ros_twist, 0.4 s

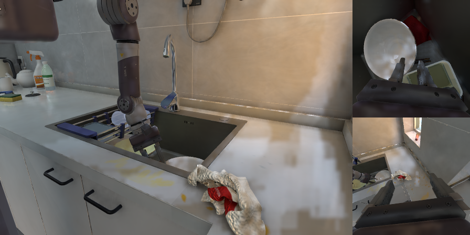R 399 40 1150, 33 80 -50, 94 -32 10, 94. L 117 458 729, 42 2 -91, -64 -70 -32, 34. Camera 490 -2 1097, -51 80 -33, 84 54 -1

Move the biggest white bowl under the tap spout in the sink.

right_twist: {linear: {x: 0.000, y: 0.000, z: 0.000}, angular: {x: 0.00, y: 0.00, z: 0.00}}
right_gripper: {position: 0.094}
left_twist: {linear: {x: 0.036, y: -0.025, z: -0.085}, angular: {x: 0.00, y: 0.00, z: 0.00}}
left_gripper: {position: 0.026}
